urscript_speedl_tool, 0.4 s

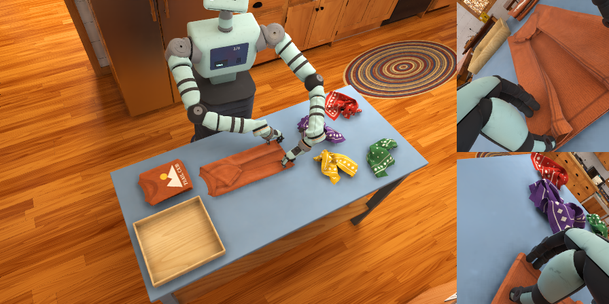R 265 1237 917, 3 100 2, 93 -4 37, 37, tips 13 14 105, 18 64 106, 3 64 105. L 326 1237 793, -3 100 -2, 85 4 52, 37, tips 12 -14 105, 18 -64 105, 4 -64 105. Base. Camera 2098, 2 82 57, 100 -3 0

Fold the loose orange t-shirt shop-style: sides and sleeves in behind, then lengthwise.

speedl(in_tool([-0.001, -0.008, 0.007, 0.00, 0.00, 0.00]), a=5) # right
rq_move(137) # right
set_thumb([0.000, 0.000, 0.000]) # right
set_index([0.000, 0.000, 0.000]) # right
set_middle([0.000, 0.000, 0.000]) # right
speedl(in_tool([0.001, -0.007, 0.010, 0.00, 0.00, 0.00]), a=5) # left
rq_move(138) # left
set_thumb([0.000, 0.000, 0.000]) # left
set_index([0.000, 0.000, 0.000]) # left
set_middle([0.000, 0.000, 0.000]) # left
set_base([0.000, 0.000, 0.000])
